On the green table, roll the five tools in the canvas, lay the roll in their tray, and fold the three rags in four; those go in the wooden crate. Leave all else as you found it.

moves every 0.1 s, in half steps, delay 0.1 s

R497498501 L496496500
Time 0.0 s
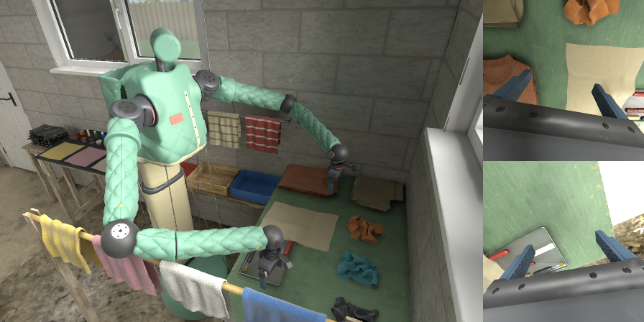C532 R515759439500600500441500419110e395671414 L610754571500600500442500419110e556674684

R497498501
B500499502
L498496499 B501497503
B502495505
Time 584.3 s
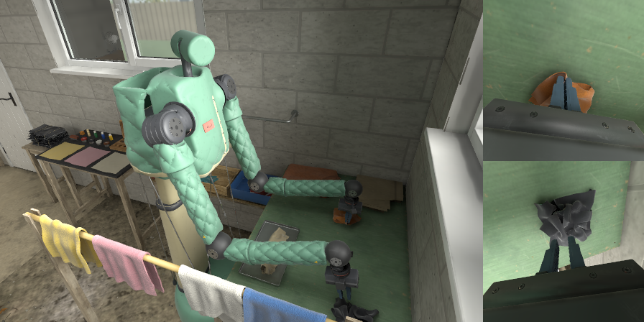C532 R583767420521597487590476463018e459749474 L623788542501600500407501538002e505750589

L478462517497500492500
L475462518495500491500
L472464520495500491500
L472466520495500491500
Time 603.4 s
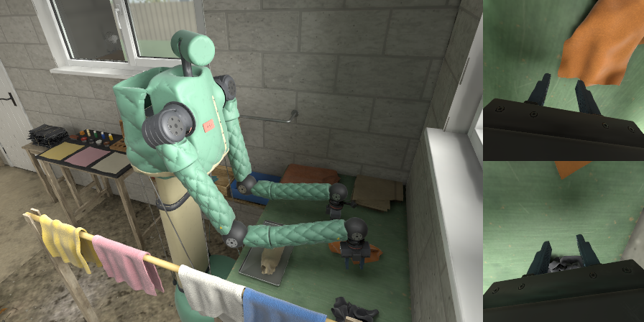C532 R604773458510599496599489488046e477744485 L601786531499600496474496404046e490754588

R528530562501490503500 L500506500498504499500
R538538579501488503500e540482533 L499510502500504500500
R536536574501488503500e540482533 L499508502500504500500
R530534567501486503500e539480526 L500508500500504500500
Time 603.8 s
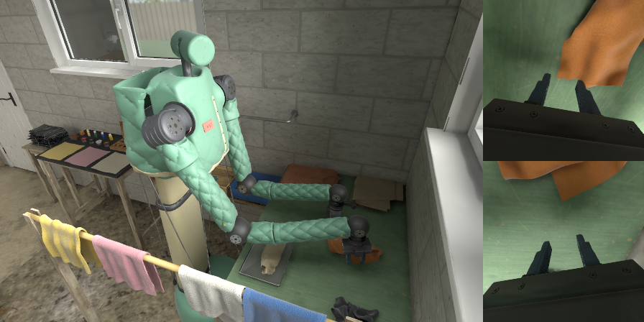C532 R611781471508600497600492495046e482742491 L602788530499600496471496404046e490754588

R527532559501486503500e537482520 L498508499500504500500
R522528551503488503500 L496508498500504500500
R517528542503488503500 L496510500500504500500
R512526529502488501500 L498510499
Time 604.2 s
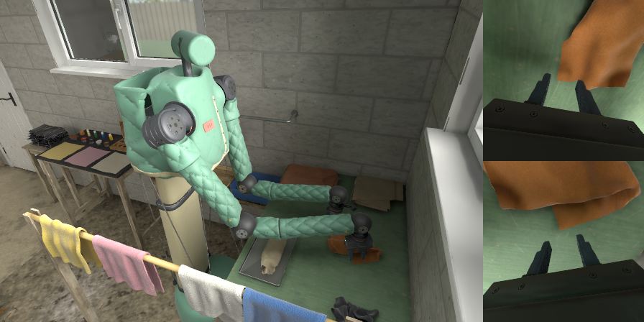C532 R616787481506600499600495503046e486740494 L602790530499600496469496405046e490754589

R507524520502488501500 L498510499500504500500
R503520508 L498510499
R499518502 L497510501
R497516501500500500500 L497512501
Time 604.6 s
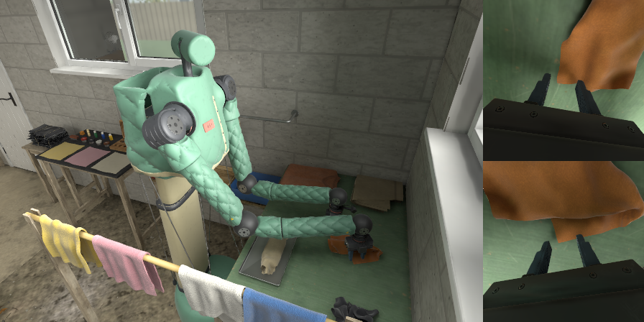C532 R618793485505600500599495510046e488739495 L602793530498600496467496406046e490755590

R497516501 L499512502
R500514500 L500512500
R498514499 L498512499
R498510499 L498514499
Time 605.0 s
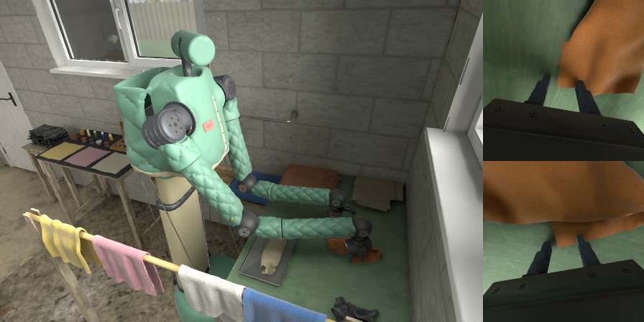C532 R618797485504600500599496510046e488739495 L602796530498600496467496406046e490755590

R497508501 L497514501
R497504501
hold
hold
